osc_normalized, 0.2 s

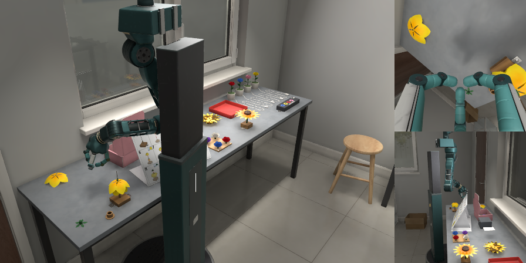R 277 143 162, 26 19 -95, -96 13 -24, 14, tips 0 -15 137, 13 8 136, -13 8 136. Base. Camera -724 1050 996, 41 -79 -46, -89 -46 0

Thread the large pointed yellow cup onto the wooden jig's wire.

[0.266, 0.027, -0.093, 0.026, -0.073, -0.056, 0.81, 0.000, 0.000, 0.000, 0.000, 0.000, 0.000, 0.000, 0.000, 0.000, 0.000, 0.000, 0.000]
